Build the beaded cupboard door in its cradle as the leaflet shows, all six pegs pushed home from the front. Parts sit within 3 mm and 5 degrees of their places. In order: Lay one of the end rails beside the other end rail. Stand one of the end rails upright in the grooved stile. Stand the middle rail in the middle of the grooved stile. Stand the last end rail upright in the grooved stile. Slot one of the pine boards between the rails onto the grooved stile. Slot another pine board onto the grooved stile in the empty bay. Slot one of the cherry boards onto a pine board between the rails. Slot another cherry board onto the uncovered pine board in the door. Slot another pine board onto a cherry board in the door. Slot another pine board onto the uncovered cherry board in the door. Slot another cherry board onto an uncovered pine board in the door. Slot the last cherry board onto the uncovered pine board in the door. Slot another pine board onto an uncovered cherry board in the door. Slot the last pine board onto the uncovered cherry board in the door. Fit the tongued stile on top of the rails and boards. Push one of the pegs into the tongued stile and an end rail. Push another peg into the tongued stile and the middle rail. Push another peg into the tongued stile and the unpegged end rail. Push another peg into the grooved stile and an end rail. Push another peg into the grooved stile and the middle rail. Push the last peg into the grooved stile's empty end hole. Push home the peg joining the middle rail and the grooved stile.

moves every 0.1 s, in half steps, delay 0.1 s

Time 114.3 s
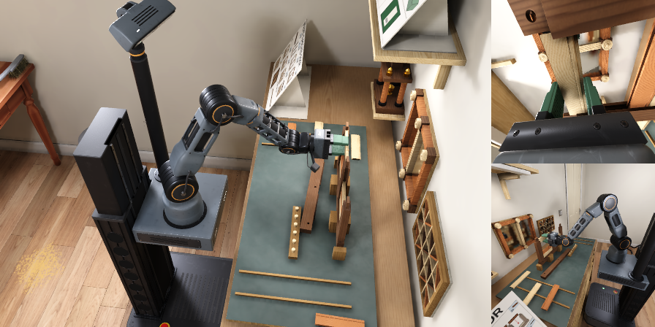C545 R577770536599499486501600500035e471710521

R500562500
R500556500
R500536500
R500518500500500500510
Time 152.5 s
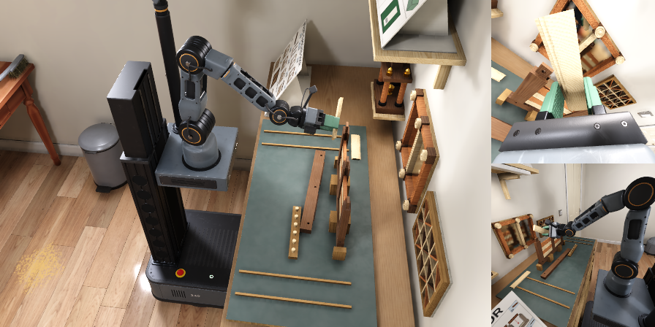C545 R568751541598513487506409458035e452699572

R535506426422496486500
R536516447446498491500
R529518472472500495500
R517510488488500499500
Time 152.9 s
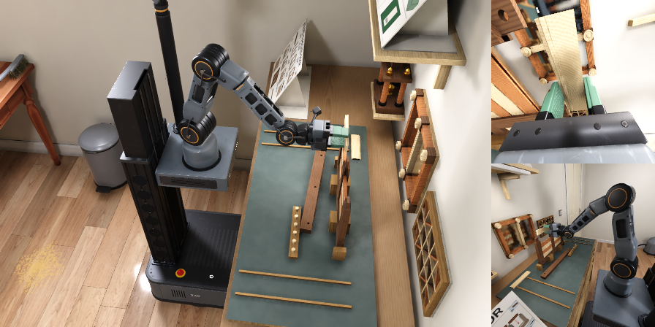C545 R575754529599500487500400498035e463702566

R505504498
R500500500
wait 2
R500502500
R498506501
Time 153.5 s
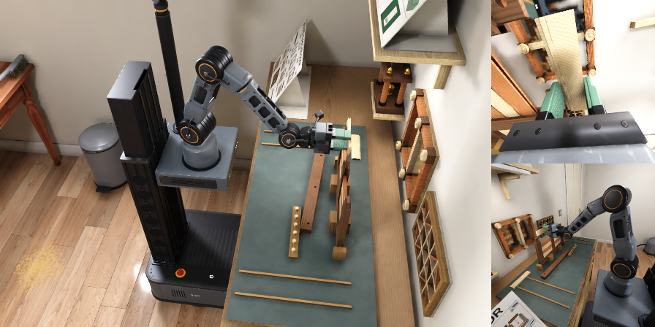C545 R576755528599500487500400501035e466703564

R499514503
R499522503
R498528501
R498530501
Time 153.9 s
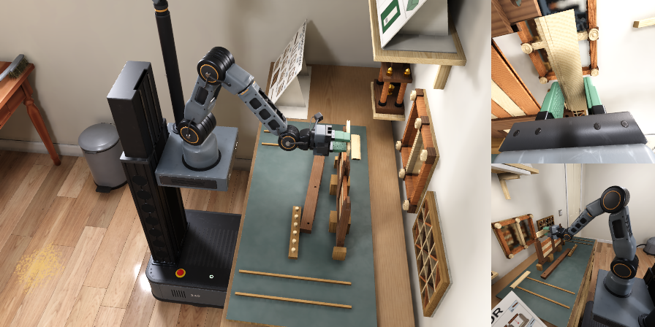C545 R576759529599500487500400501035e468704563

R500526500
R500520500
R500516500
R500512500
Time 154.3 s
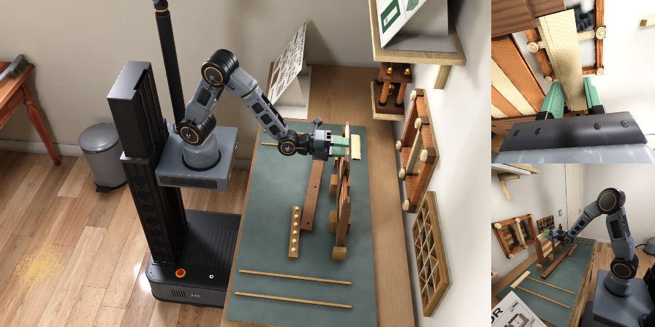C545 R576764529599500487500400501035e471705562

R500510500
R500508500
hold
R500500500
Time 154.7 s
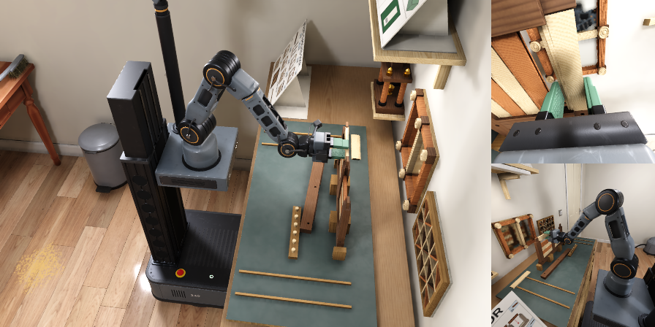C545 R576766529599500487500400501035e472706561

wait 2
R500504500
R500510500
R500512500
R500508500500500500510
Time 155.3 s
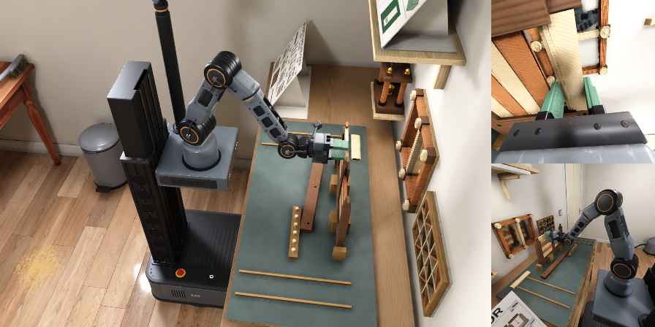C545 R576767529599500487500400501035e473706561

R500504500500500500504
R500502500
hold
hold
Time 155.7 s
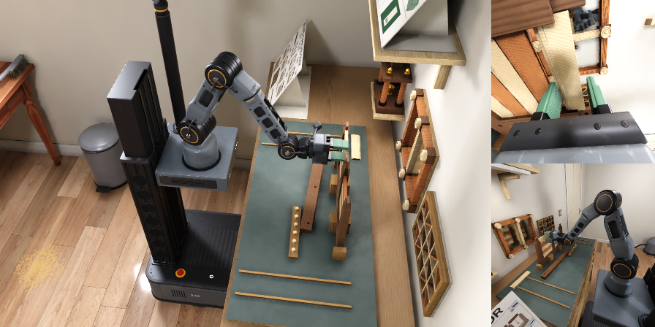C545 R576767529599499487499400501045e473707561

R496504500
R486500504503500501500
R470498511505500502500
R458500523513500505500
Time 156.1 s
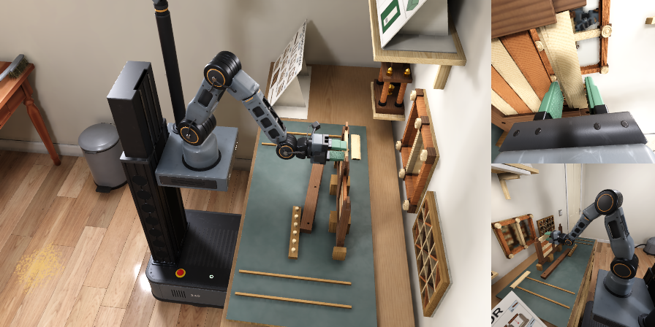C545 R572768530599501487500400499039e471705562

R452504545534502513500
R455510568553504521500
R470514581569506527500
R488518586578510529507
